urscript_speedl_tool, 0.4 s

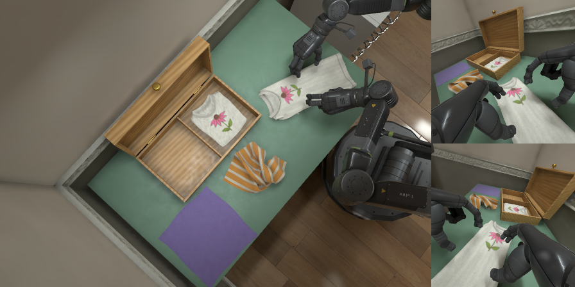R 324 1240 462, 15 91 -39, -86 -7 -50, 67, tips 15 6 124, 24 88 126, 6 88 125, -10 40 66, -21 39 59. L 368 1241 365, -20 91 36, 94 8 33, 68, tips 15 -5 124, 24 -89 125, 6 -88 125, -10 -40 66, -21 -39 60. Base. Camera 2115, 0 99 15, 100 0 0

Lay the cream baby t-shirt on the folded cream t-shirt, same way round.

speedl(in_tool([-0.007, -0.005, 0.074, 0.01, 0.01, 0.00]), a=5) # right
rq_move(76) # right
set_thumb([0.000, 0.000, 0.000]) # right
set_index([0.000, 0.000, 0.000]) # right
set_middle([0.000, 0.000, 0.000]) # right
set_ring([0.000, 0.000, 0.000]) # right
set_little([0.000, 0.000, 0.000]) # right
speedl(in_tool([-0.006, 0.004, 0.072, 0.00, 0.00, 0.00]), a=5) # left
rq_move(74) # left
set_thumb([0.000, 0.000, 0.000]) # left
set_index([0.000, 0.000, 0.000]) # left
set_middle([0.000, 0.000, 0.000]) # left
set_ring([0.000, 0.000, 0.000]) # left
set_little([0.000, 0.000, 0.000]) # left
set_base([0.000, 0.000, 0.000])
